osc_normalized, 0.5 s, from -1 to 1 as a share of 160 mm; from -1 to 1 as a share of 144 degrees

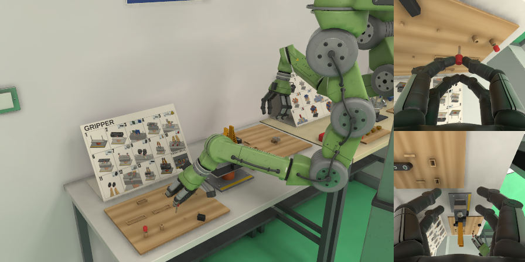R 433 -255 229, 7 25 -97, -96 26 0, 60, tips 19 -38 146, 18 38 147, -18 38 146, -18 -38 146. L 478 345 104, 55 23 -80, -8 97 22, 7, tips 18 10 146, 18 -13 145, -18 -3 146, -18 6 146. Base. Camera -190 1054 762, 57 -72 -40, -78 -62 -2

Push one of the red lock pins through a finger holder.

[-0.001, -0.002, 0.000, 0.000, 0.000, 0.000, 0.04, 0.000, 0.000, 0.000, 0.000, 0.000, 0.000, 0.000, 0.000, 0.000, 0.000, 0.000, 0.000, -0.151, -0.624, 0.055, 0.185, 0.024, -0.319, 1.00, 0.000, 0.000, 0.000, 0.000, 0.000, 0.000, 0.000, 0.000, 0.000, 0.000, 0.000, 0.000, 0.000, 0.000, 0.000]
